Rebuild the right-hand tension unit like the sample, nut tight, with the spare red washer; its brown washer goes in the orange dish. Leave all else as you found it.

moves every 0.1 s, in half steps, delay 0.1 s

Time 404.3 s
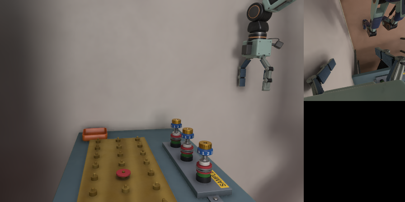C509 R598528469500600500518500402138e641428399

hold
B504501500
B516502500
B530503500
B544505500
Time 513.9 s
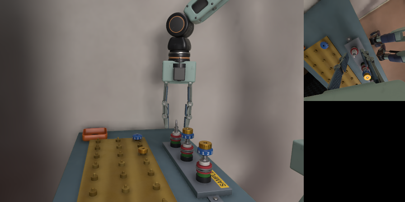C509 R518546419500600500600500492046e585431386

R493460503
R459478522
R423492539
R408504549
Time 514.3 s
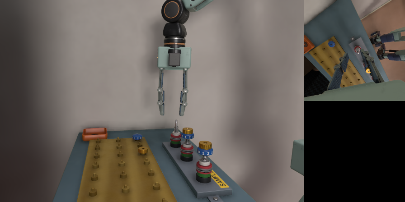C509 R513538422500600500600500492046e586431385

R409514550e430548558
R420532545
R426550540
R449564527
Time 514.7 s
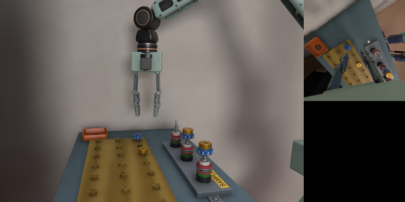C509 R493543432501600499600499492046e570441398

R472568516
R487556506
R496536502
R500516500
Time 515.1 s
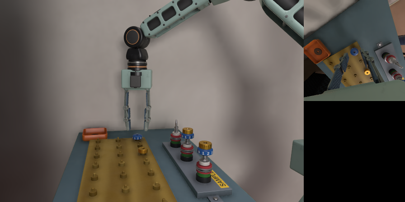C509 R487556435500600500600500492046e561450403

R500504500
hold
hold
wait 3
R500514500
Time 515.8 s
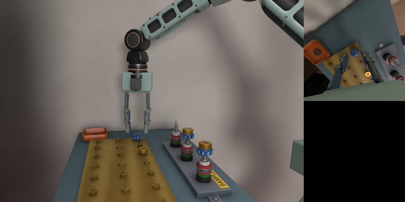C509 R487557435500600500600500492046e561450403

R500526500
R500526500
R500518500
R500510500
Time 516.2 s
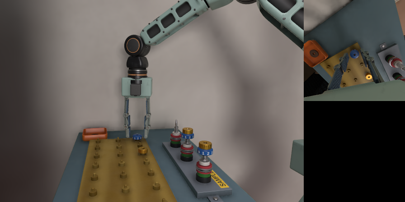C509 R487561435500600500600500492046e559452404

hold
hold
R501500502500500500481
hold
R500500500
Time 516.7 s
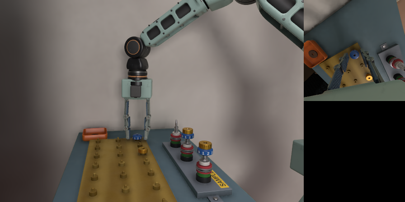C509 R487563435500600500600500492046e559452404

hold
hold
hold
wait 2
R500480500
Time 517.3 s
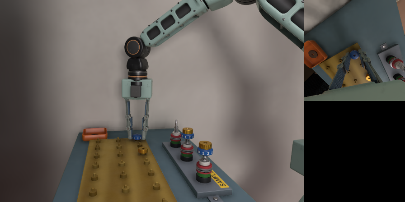C509 R487563435500600500600500492032e559452404

R502456499
R511428495
R523414487
R543418475
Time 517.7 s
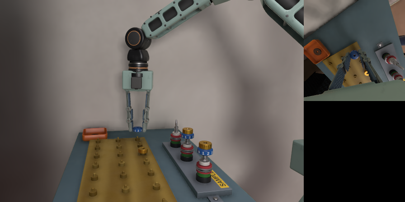C509 R488556435500600500600500492032e562448402

R565432464
R584452458
R590474452
R591494450
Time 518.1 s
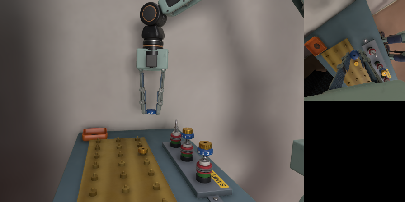C509 R502539428499600501600501492032e577436393

R585506455
R551516473
R516522492
R500516500
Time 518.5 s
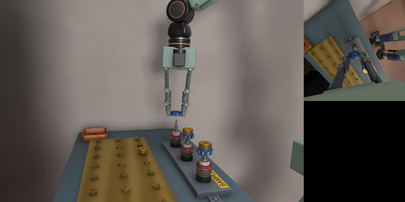C509 R519539419499600501600501492032e589430384

hold
hold
hold
hold
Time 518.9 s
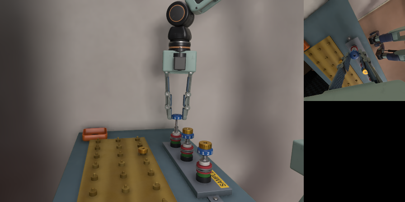C509 R519541419500600500600500492032e588430385

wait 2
R498502501
R498504501
R498504501
R500504500
R500504500
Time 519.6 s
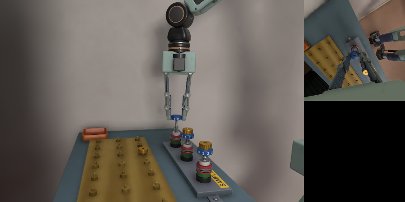C509 R518542419500600500600500492032e588430385

hold
R500502500
R500504500
R500506500
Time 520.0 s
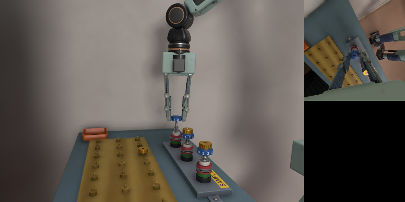C509 R518542419500600500600500492032e588430385

R500508500
R500508500
R500508500
R500508500
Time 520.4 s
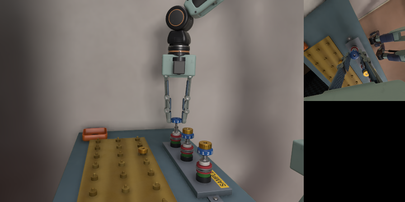C509 R518544419500600500600500492032e587431386

R500508500
R500508500
R500510500
R500510500
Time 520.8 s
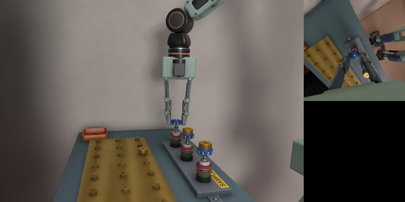C509 R518546419500600500600500493032e586431386

R500508500
R500506500
hold
hold
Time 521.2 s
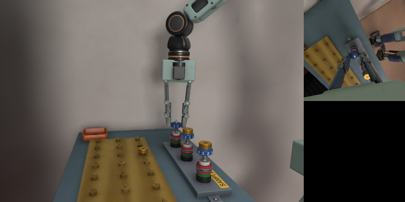C509 R518548419500600500600500493032e586431387

hold
R500500500500500500512
hold
hold
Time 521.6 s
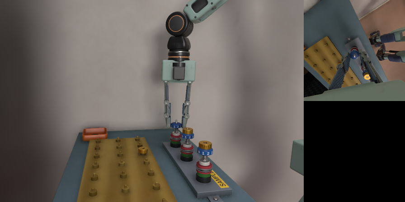C509 R518548419500600500600500493038e586431387

hold
hold
hold
R500482500500500500495
R500466500
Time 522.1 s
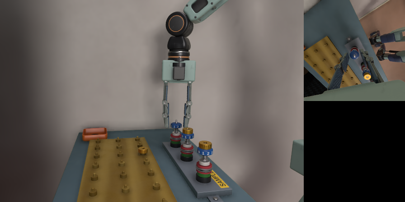C509 R518547419500600500600500493044e586431387

R500460500
R495466498
R467476482
R437488466
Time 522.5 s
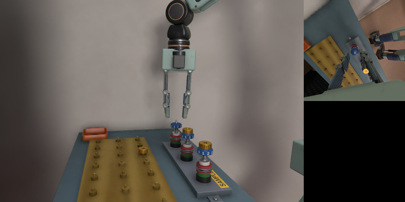C509 R517539418500600500600500492039e588430384

R422504458
R419518457
R428538461
R442554468
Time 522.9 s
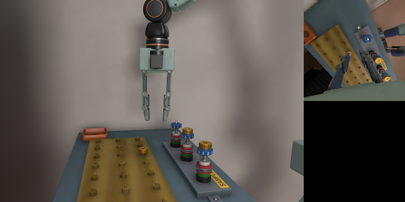C509 R500541409501600500600499493039e578434387

R461566479
R480566490
R494550496
R500530500
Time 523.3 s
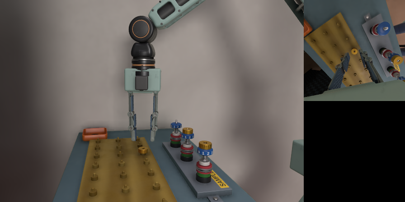C509 R493555405501600500600499493039e567440389

R501514502
hold
hold
hold
hold
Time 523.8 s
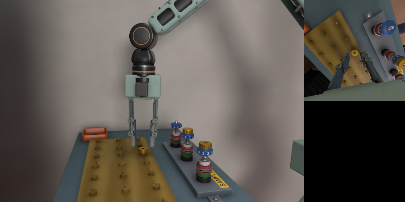C509 R493558405500600500600500492039e566441390

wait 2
R500510500
R500518500
R502518499
R500512500
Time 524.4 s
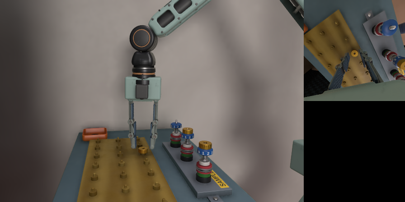C509 R493560405500600500600500492039e565442391

R500506500
hold
hold
R500500500500500500483
hold
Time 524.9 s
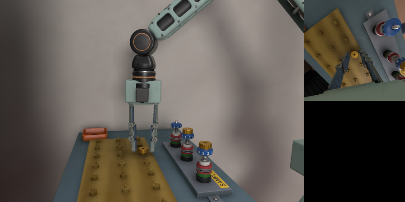C509 R493561405500600500600500492039e565442391

hold
hold
hold
hold
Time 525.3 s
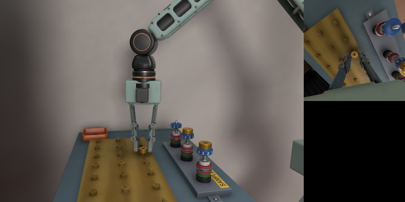C509 R493561405500600500600500492026e565442391

R500500500500500500495
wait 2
R500482500500492500500
R500460500500482500500
R506436504500474500500
R515420508500468500500
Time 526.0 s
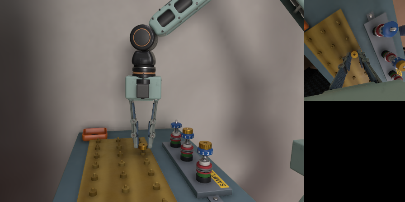C509 R493557405500600500600500499026e567441390

R532416516500464500500
R550428525499464498500
R568446536499464498500
R578468542499464498500
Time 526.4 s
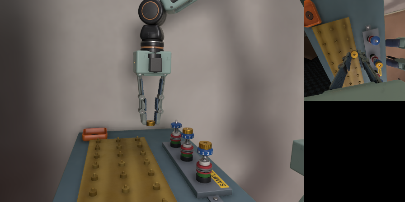C509 R500540409500600500597500525026e578434388

R581490543499464498500
R572508539499464498500
R542518522502470499500
R512518506502480499500
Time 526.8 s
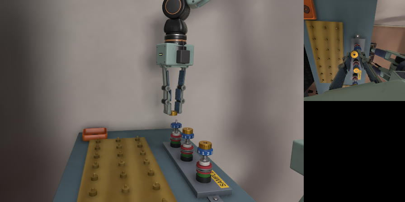C509 R517537418500600499586501550026e590430386

R498512501
R498506501500496500500
hold
hold
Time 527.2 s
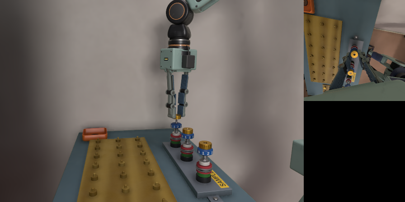C509 R518540419500600500581500559026e590430386

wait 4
R500502500
R500504500
R500504500
R500504500
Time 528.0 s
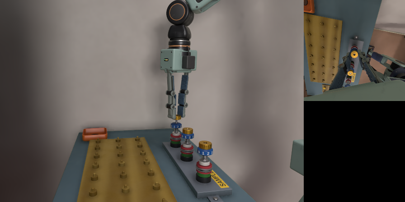C509 R518540419500600500581500559026e590430386

hold
R500502500
R500502500
R500504500
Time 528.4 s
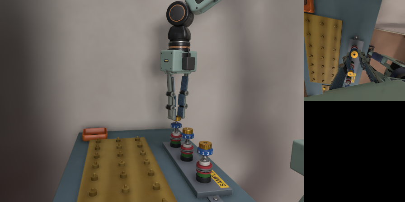C509 R518541419500600500581500559026e589430387

R500506500
R500508500
R500508500
R500506500
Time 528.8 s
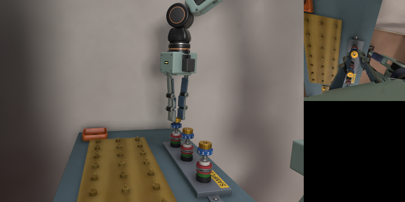C509 R518542419500600500581500559026e589430387

R500500500
hold
hold
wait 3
R500500500500518500500
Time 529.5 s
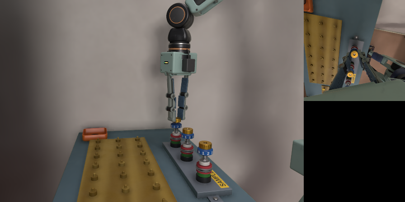C509 R518542419500600500581500559026e589430387

R500500500500540500500
R500500500500570500500
R500500500500596500500
R500500500498608501500
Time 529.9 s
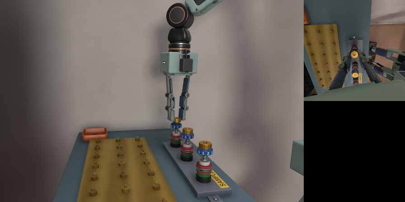C509 R518542419500600500595500532026e589430386

R500500500498608501500
R500500500500608500500
R500500500500610500500
R500502500498608501500
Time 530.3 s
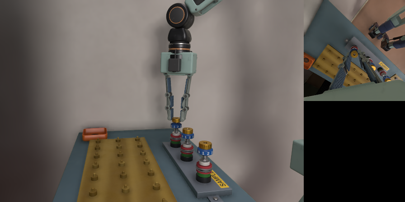C509 R518542419500600500587500451026e587430384

R500502500500608500500
R500502500500610500500
R498502501498612501500
R498502501498610501500
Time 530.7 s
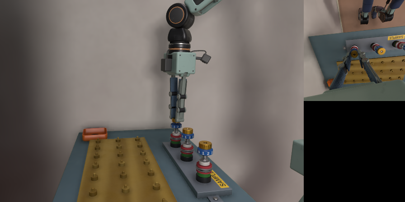C509 R518542418500600500523500403026e586430382

R498502501500608500500
R498502501498608501500
R498502501498608501500
R498502501500610500500
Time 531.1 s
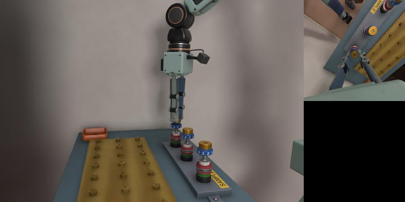C509 R518542418500600500453500412026e585430380

R500502500501608502500
R500502500501610502500
R499502503498608501500
R499502503498610501500e497500499
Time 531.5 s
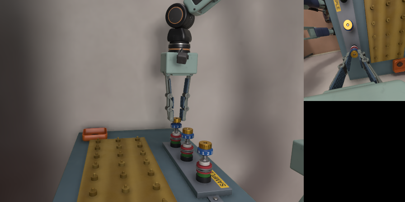C509 R518542418500600501401500486026e584430378

R501502502501610502500
R500502500501610502500
R500502500500610500500
R500502500500608500500
